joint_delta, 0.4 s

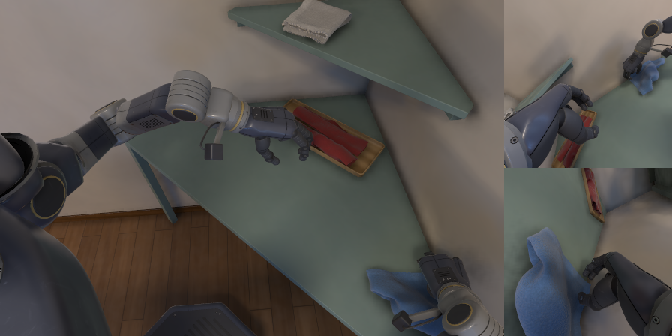R joints 73 41 -65 83 58 -60 -62, 546 -379 41, 31 -24 -92, 71 70 5, 33, tips 15 23 124, 24 71 126, 7 71 125, -10 40 66, -22 39 59. L joints 31 67 -62 113 54 -73 24, 474 -11 273, 21 -22 -95, -67 67 -31, 40, tips 15 -19 124, 24 -74 125, 6 -74 125, -10 -40 66, -21 -39 60. Torso joints 553. Base. Camera 144 -233 776, 42 42 -81, 66 -75 -5

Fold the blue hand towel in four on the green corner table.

R498492500481502514482499t500500500i500500500m500501500r500500500l500500500 L500500500500500500500499t500500500i500500500m500500500r500500499l500500500 B500500500
